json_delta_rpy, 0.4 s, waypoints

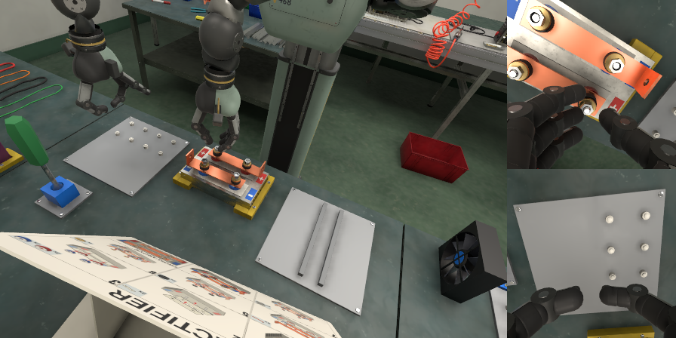R 554 -304 126, 1 0 -100, -100 1 -1, 13, tips 0 -16 129, 23 102 129, 0 14 130, -23 101 130. L 491 -46 112, 2 -1 -100, 44 -90 2, 13, tips 0 16 145, 23 -14 146, 0 -15 146, -23 -14 147. Base. Camera 903 200 517, -66 -23 -72, -44 89 12

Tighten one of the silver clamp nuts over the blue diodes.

{"right": {"position": {"x": -0.1, "y": 0.0, "z": 0.0}, "thumb": {"thumb_x": 0.0, "thumb_y": 0.5, "thumb_z": -0.8}, "index": {"index_x": 0.0, "index_y": -0.1, "index_z": 0.1}, "middle": {"middle_x": 0.0, "middle_y": 0.1, "middle_z": -0.1}, "ring": {"ring_x": 0.0, "ring_y": 1.1, "ring_z": -1.0}}, "left": {"position": {"x": 16.1, "y": -0.9, "z": -0.5}, "rotation": {"roll": 0.4, "pitch": 0.5, "yaw": 55.1}, "grip": 0.10, "thumb": {"thumb_x": 0.0, "thumb_y": -0.4, "thumb_z": -0.1}, "index": {"index_x": 0.0, "index_y": -0.6, "index_z": -0.1}, "middle": {"middle_x": 0.0, "middle_y": 0.4, "middle_z": -0.1}, "ring": {"ring_x": 0.0, "ring_y": -0.2, "ring_z": 0.0}}, "base": {"forward": 0.0, "left": 0.1, "turn_left": 0.0}}
